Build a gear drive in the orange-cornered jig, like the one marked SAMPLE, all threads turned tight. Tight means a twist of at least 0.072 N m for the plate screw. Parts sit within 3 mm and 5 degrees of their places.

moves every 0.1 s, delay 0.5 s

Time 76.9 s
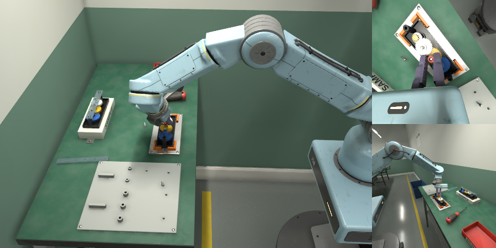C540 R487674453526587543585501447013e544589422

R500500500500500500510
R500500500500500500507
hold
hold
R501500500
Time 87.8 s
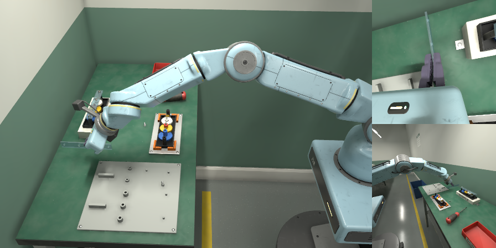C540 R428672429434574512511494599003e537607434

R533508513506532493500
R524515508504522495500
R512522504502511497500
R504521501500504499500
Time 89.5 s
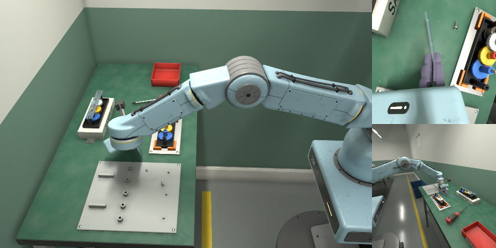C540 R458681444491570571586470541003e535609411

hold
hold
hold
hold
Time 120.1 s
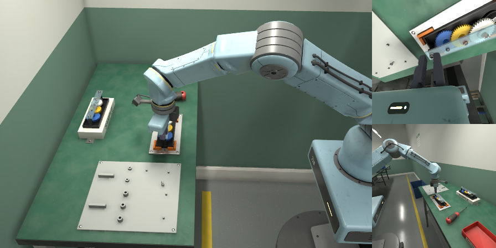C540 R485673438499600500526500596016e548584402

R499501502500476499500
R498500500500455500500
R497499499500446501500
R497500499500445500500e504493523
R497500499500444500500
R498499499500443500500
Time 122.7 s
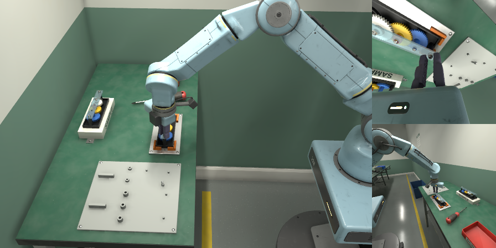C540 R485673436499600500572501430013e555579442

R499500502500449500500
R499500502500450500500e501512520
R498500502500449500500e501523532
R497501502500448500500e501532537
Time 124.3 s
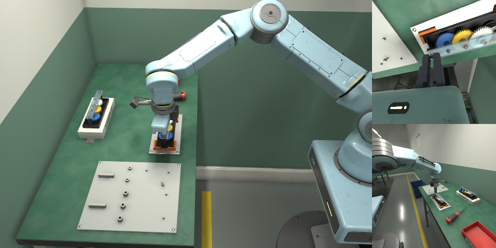C540 R484673438499600501513499599007e556596467

R502501499500552500500e498468462
R501501499500554500500
R501501499501553500500
R501501499500552500500
R501501499500552500500
R500501499500553500500
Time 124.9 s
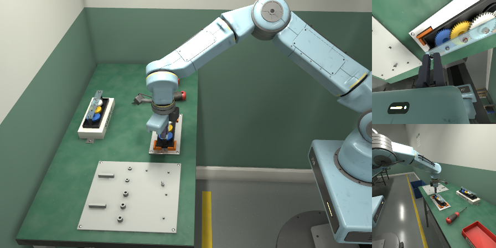C540 R485673438499600500543500590007e556590462

R500501498500554499500
R499501498500554499500
R499501499501556499500
R499501499501556500500
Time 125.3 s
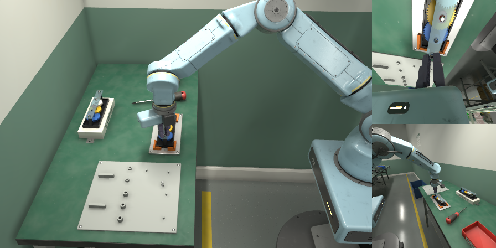C540 R485673437499600500598501521007e556582451

R498501499500555500500
R498501499500554500500
R498501500500555500500
R498501500500555499500
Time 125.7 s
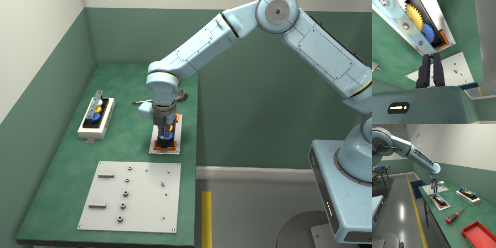C540 R485673437499600500588501452007e555580445

R498501500500555499500
R498501501500555500500
R498501501500555500500
R498501502500554500500e497501487
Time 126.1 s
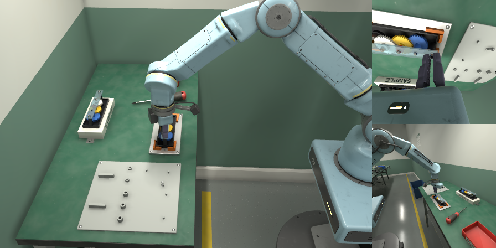C540 R485673436499600501523501403007e554578437

R499501502500554500500
R499501502500554500500
R500501502500555500500
R500501502499556500500
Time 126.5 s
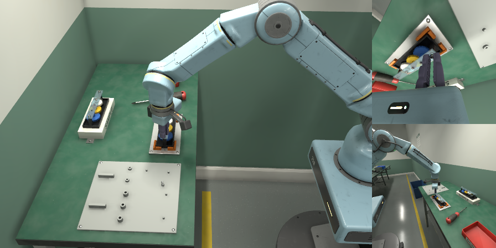C540 R484673436499600501442500419007e552578429

R500501502499554500500
R501501502500554500500
R501501502500554500500
R501501502500556500500
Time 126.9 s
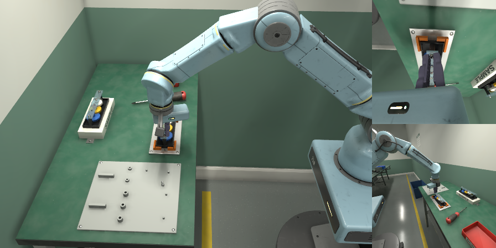C540 R483673437499600501401499488007e551578422

R502501501500555500500
R502501501501554500500
R501501501501540500500
R500501501500518500510
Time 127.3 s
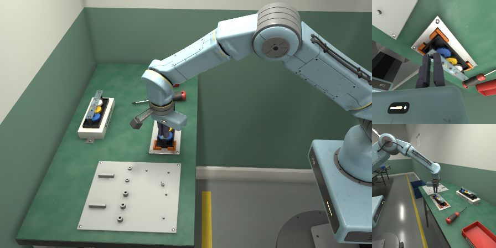C540 R484673438499600500432499574007e549580412

R500501501500504501506
hold
hold
hold
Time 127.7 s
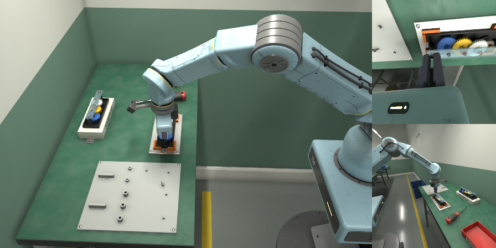C540 R484673438499600500500500600007e548583405

hold
R500499500500500499500
R501499501500496499500
R500500501500477500500e502495513
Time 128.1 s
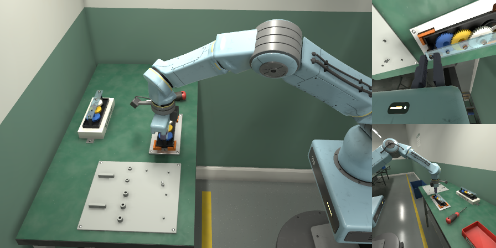C540 R484673438499600501515500599013e548583403

R498500500500456500500
R497500500500447500500
R497500499500445500500
R497499499500445500500
R498500498500445500500
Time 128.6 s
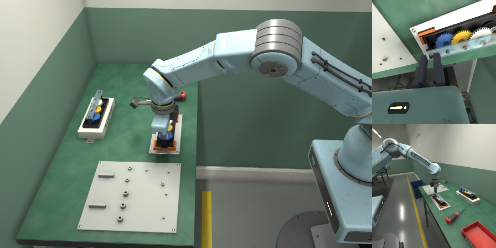C540 R485673439500600501508499600013e548583404

R498500497500444500500
R499500497500444500500
R500500497500446500500
R501500497500445500500
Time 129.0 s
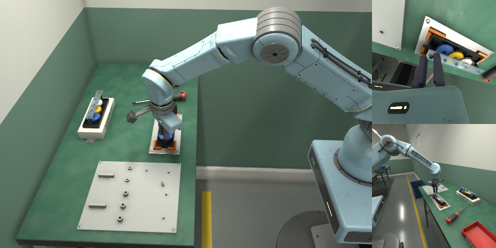C540 R484673438499600501434499576013e549581412

R501500497500445500500
R501500497500445500500
R502500498501445500500
R503500498501444500500e504500520
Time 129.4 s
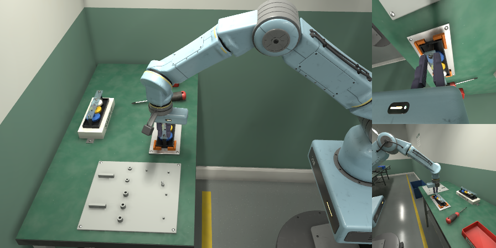C540 R483673437499600500400499501013e550579420

R503500499500445500500
R503500500500445500500
R503500500500445500500
R503501500500445500500
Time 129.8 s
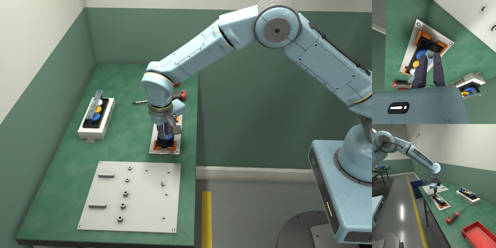C540 R483673436499600501440500420013e552578429

R503501502500445500500
R503500502500445500500
R502499503500444500500
R501500502500446500500
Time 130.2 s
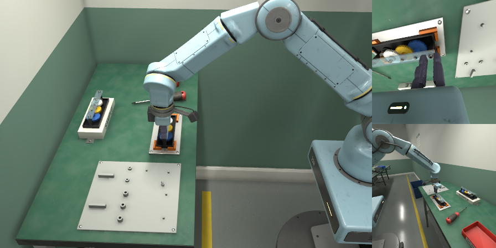C540 R484673435499600501510501401013e553578436

R501500503500447500500
R501500503500448500500
R500500503500448500500
R499500503500447500500
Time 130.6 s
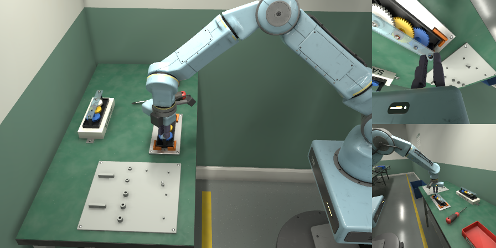C540 R486673436499600501581501441013e555579443

R499501502500447500500e501516526
R498501502499445500500e501526537
R497500503499447500500e501532538
R497499501500450500500e500534532
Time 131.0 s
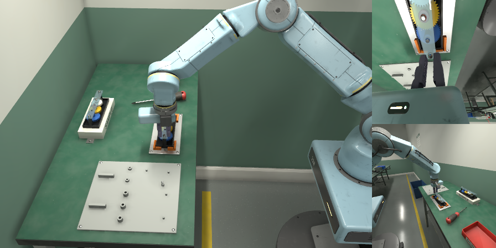C540 R486673438499600501596500528013e556582451

R498500500500463500500e499524520
R499500500500483500500
R499500498500496500487
R499500499500500500500
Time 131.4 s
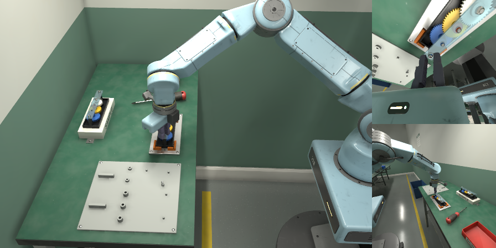C540 R485673439499600500546500589013e557592464

R500500499
hold
R500500500
hold
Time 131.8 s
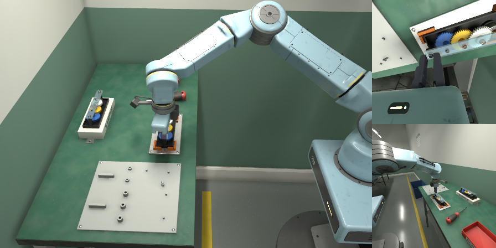C540 R484673438499600501513500599013e556598469

hold
hold
R501500500500522500500e500487489
R502501499500543500500e500473475
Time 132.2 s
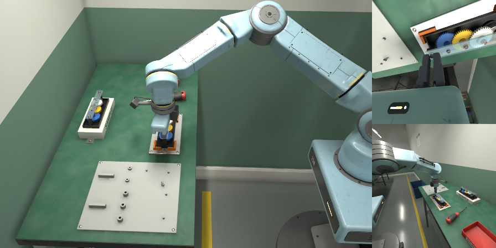C540 R484673438499600501513500599007e556598469

R502501499501551500500e499468466
R501501499501551500500e499475469
R501500499500550500500
R501500499500550500500
R501500499500551500500
R500500498500551500500
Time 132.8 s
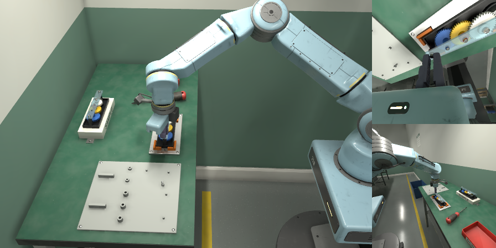C540 R485673438499600500553500585007e556589460

R500501498500552500500
R499501498501553500500
R499500499501554499500
R499500499500553499500
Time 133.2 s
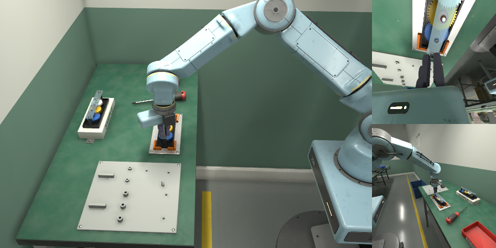C540 R485673437499600500597501524007e556584453

R499501499500553500500
R498501499500553500500e497497487
R498501499500553500500
R498501500500553500500
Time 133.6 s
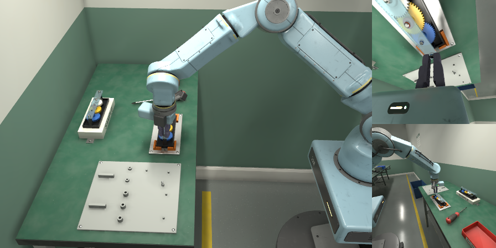C540 R485673437499600501590501456007e555581448

R498501500500553500500
R498501500500553499500
R498501501500553499500
R498501501500553500500e497500486
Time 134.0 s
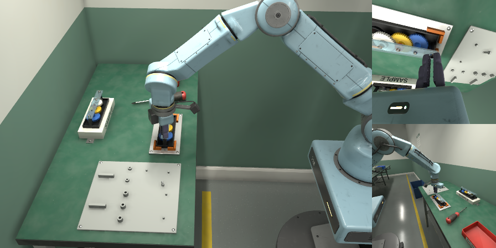C540 R485673436499600500530501405007e554579441

R499501501500553500500
R499501502500554500500
R499501502500552500500
R500501502500552500500
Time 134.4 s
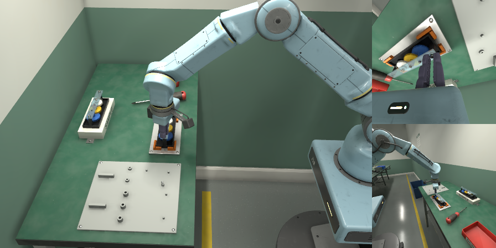C540 R484673436499600501443500418007e552578432

R500500501500538500500
R500500501500516500500
hold
hold
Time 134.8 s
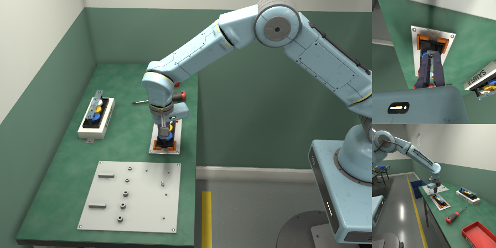C540 R483673437499600501401499484007e551578425

R500500500500506500500
R500500500500512500500
R500500500500514500500
R500500500500514500500
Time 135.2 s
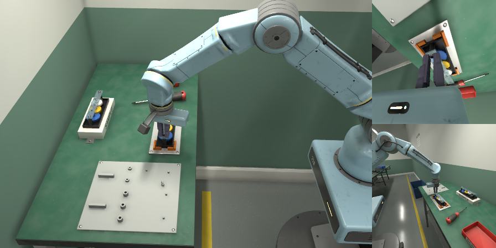C540 R483673437499600501404499528007e551579422

R500500500500511500500
R500500500500507500500
R500500500500505500500
R500500500500505500500
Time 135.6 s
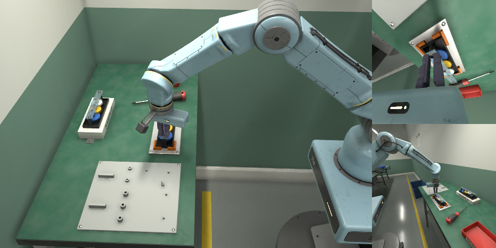C540 R483673438499600501407499537007e550579421

R500500500500505500500
R500500500500504500500
R500500500500505500500
R500500500500505500500
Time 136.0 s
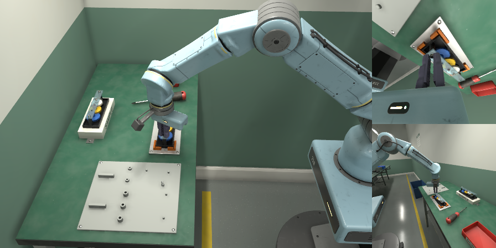C540 R484673438500600501414499552007e550579419

R500500500500505500500
R500500500500505500500e500500503
R500500500500505500500e500500503
R500500501500506500500
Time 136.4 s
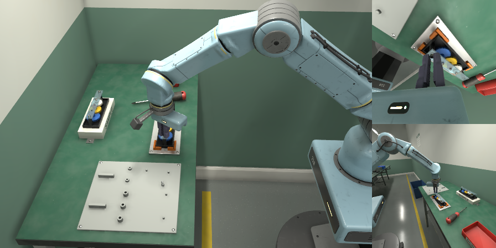C540 R484673438500600501419499558007e550579418

R500500500500509500500
R500500501500513500500
R500500500500515500500
R500500501500515501500
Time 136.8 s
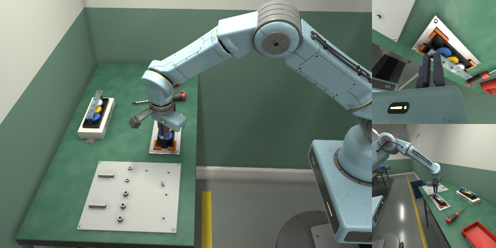C540 R484673438500600501424499565007e550579419

R500500500500515501500
R500500500500515500500
R500500500500499500500
hold
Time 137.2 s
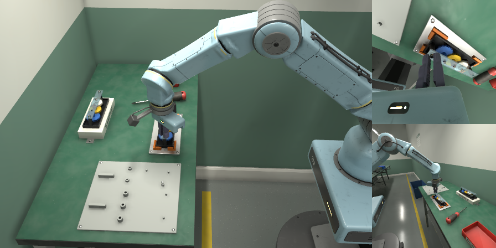C540 R484673438500600501435499576007e550579417

hold
hold
hold
R500500500500500500510
